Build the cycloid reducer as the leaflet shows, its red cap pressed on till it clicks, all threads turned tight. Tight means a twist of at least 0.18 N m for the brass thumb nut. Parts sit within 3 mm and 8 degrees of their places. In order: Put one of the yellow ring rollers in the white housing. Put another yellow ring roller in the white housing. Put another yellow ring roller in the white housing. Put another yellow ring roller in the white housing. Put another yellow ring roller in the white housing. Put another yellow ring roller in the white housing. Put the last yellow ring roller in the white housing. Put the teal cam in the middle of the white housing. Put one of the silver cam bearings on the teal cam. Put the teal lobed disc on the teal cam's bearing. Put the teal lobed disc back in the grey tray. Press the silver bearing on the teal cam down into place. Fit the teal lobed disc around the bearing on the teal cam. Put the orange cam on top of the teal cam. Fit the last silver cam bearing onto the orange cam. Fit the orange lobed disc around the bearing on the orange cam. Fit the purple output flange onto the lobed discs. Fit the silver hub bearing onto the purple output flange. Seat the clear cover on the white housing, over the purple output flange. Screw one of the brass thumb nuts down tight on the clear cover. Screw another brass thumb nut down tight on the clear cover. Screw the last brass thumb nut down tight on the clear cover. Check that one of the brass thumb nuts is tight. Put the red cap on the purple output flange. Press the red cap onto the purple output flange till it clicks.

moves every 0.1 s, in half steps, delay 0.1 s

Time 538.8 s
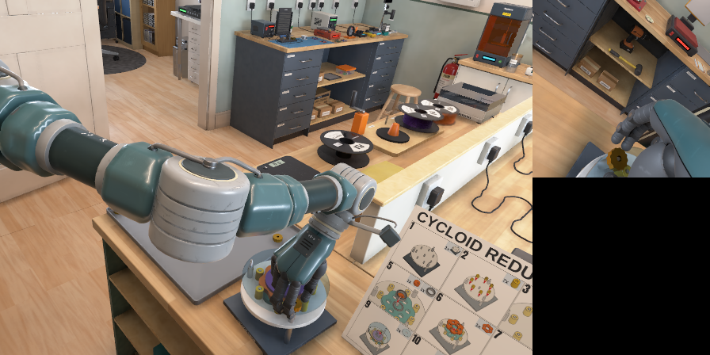C530 R529634373500600501435501424032t515523624i524570625m507570625r490541566l479539559e487563340

R496500501500386500500
R496500499500388500500
R498500501500388500500
R498500501500388500500
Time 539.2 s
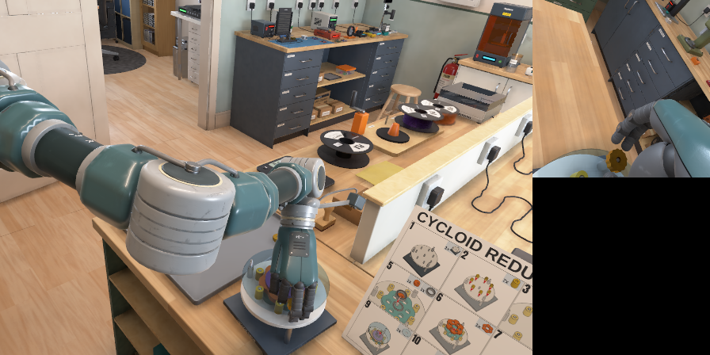C530 R529634373499600501511501401032t515523624i524570625m507570625r490541566l479539559e483562332

R496498501500386500500
R496498501500386500500
R496498501501386498500e426492424
R496500501501390498500
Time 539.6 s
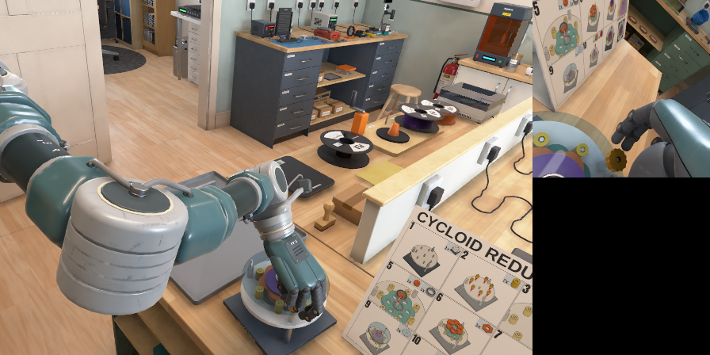C530 R528634373499600500580501439032t515523624i524570625m507570625r490541566l479539559e472560317

R496498499502404499500e433494445
R498496499502424499500
R498498499502448499500
R500498500502468501500
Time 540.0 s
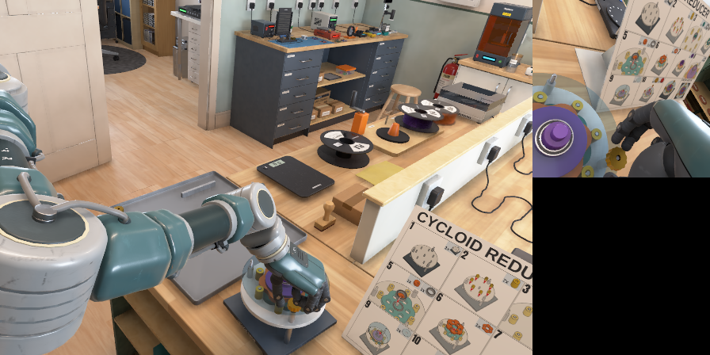C530 R528634373500600499600500504032t515523624i524570625m507570625r490541566l479539560e459559306

R500500500500484500500
R498500499500496500500
hold
hold
